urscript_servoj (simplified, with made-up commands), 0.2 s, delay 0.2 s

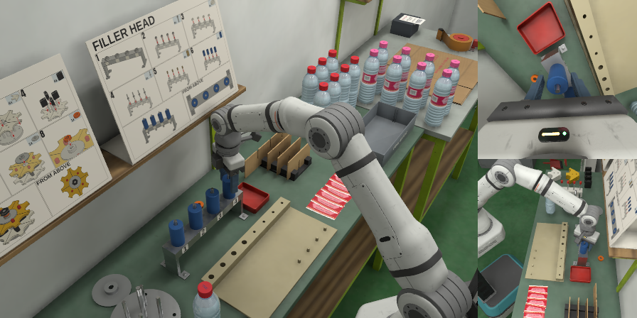R joints 64 42 76 0 61 103, 341 -575 145, 0 0 -100, -23 97 0, 53. Torso joints 523. Base. Camera 589 449 1084, -21 -75 -63, -96 27 -1
servoj([1.1166, 0.7393, 1.3333, 0.0002, 1.0695, 1.7932])
rq_move(131)
set_torso([0.523])
set_base([0.000, 0.000, 0.0000])

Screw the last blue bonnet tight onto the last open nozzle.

servoj([1.1157, 0.7064, 1.2964, -0.0004, 1.1399, 1.4522])
